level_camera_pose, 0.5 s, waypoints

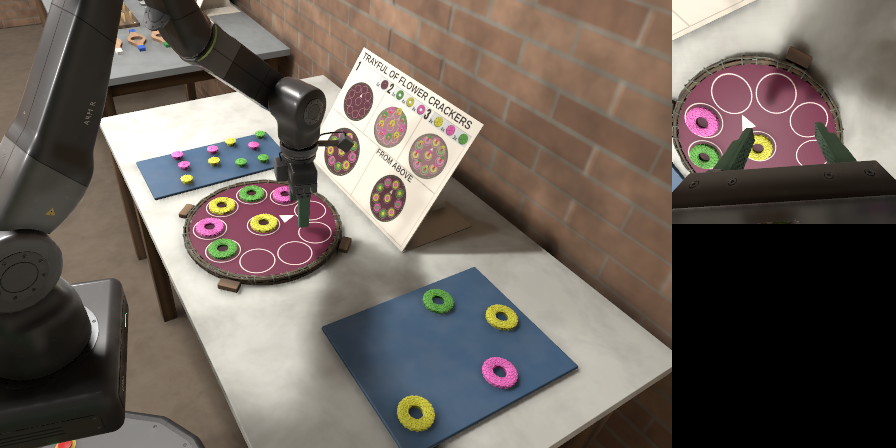R -45 645 837, 0 100 0, 25 0 -97, 78. Base. Camera 739, 3 63 77, 100 -4 0
R489661459500600500525500403078 B500500500

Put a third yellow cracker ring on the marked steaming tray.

R534660436500600500525500403078
